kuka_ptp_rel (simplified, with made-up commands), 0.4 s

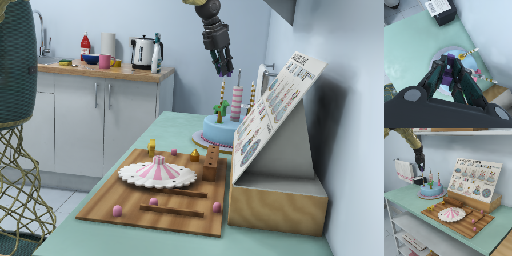R joints 136 8 33 85 -27 -35 -9, 898 37 1104, 34 30 -89, 67 -74 0, 16. Torso joints 610. Base. Camera 852 -1409 1244, -4 97 -25, 100 6 8

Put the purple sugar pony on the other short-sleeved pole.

PTP_REL {A1 -0.41, A2 -0.10, A3 -0.20, A4 0.61, A5 -0.64, A6 1.21, A7 0.51}
GRIP(0.2)
